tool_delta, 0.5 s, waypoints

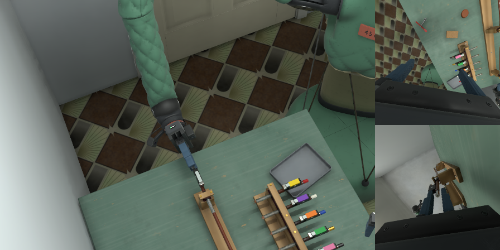R -84 1615 762, 38 0 -92, 19 98 8, 20. L 386 1377 456, 0 100 0, -96 0 27, 110. Camera 1693, -5 87 48, 100 6 0

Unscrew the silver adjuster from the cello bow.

R500500500499500519487 L500500500500500500500
